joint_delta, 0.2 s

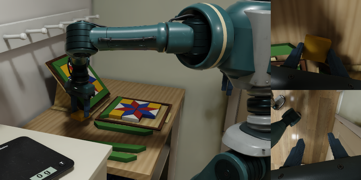R joints 21 53 -37 135 58 -106 -3, 301 -229 109, 0 1 -100, 88 -47 0, 52. L joints 86 61 -112 85 90 -64 139, 472 397 62, 1 1 -100, 91 42 1, 53. Torso joints 386. Base. Camera -564 813 567, 79 -51 -35, -53 -85 4

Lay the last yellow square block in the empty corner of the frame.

R497500498497496504497500 L512554484647438497465496 T503 B500500500
